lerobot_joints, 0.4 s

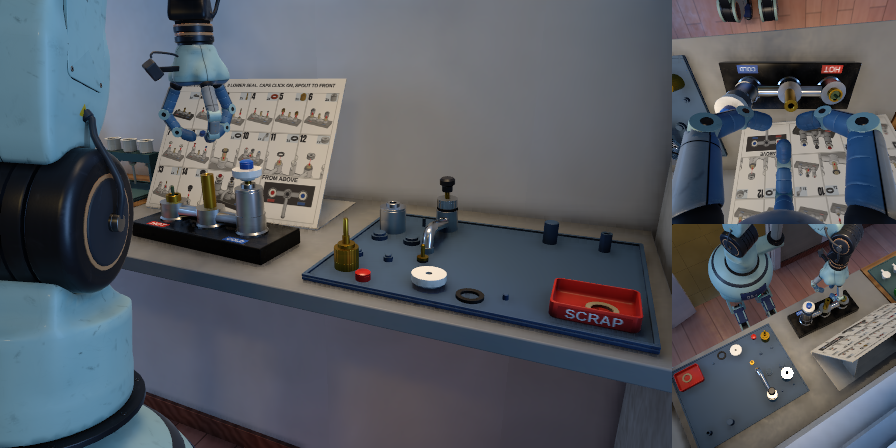R joints -28 1 106 -6 64 -28, 354 180 180, 0 -1 -100, 52 85 -1, 30, tips 0 -23 132, 20 12 133, -20 11 133. Torso joints 193. Base. Camera -257 -404 308, 83 46 -32, 48 -88 -2
{"j1.pos": -28.2, "j2.pos": 0.9, "j3.pos": 105.7, "j4.pos": -6.1, "j5.pos": 64.3, "j6.pos": -28.3, "grip.pos": 21, "thumb_x.pos": 0.0, "thumb_y.pos": -23.1, "thumb_z.pos": 132.3, "index_x.pos": 20.2, "index_y.pos": 11.5, "index_z.pos": 132.8, "middle_x.pos": -20.0, "middle_y.pos": 11.4, "middle_z.pos": 132.6, "t1.pos": 193.3, "forward.pos": 0.0, "left.pos": 0.0, "turn_left.pos": 0.0}

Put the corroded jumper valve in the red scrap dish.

{"j1.pos": -37.1, "j2.pos": 9.5, "j3.pos": 99.9, "j4.pos": -7.2, "j5.pos": 62.2, "j6.pos": -18.8, "grip.pos": 21, "thumb_x.pos": 0.0, "thumb_y.pos": -23.0, "thumb_z.pos": 132.3, "index_x.pos": 20.7, "index_y.pos": 11.4, "index_z.pos": 132.1, "middle_x.pos": -21.0, "middle_y.pos": 12.2, "middle_z.pos": 132.0, "t1.pos": 193.3, "forward.pos": -0.1, "left.pos": 0.0, "turn_left.pos": 0.0}
